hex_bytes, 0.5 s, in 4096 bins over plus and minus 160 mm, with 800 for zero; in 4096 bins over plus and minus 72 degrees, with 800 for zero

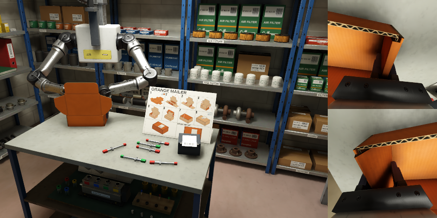R -606 718 1555, -7 100 0, 100 7 4, 41. L -382 718 1562, 0 100 0, 100 0 4, 9. Base. Camera 759, 1 39 92, 100 -2 0

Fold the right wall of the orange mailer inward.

80475F83892080680093E800800800800800800E93800800800
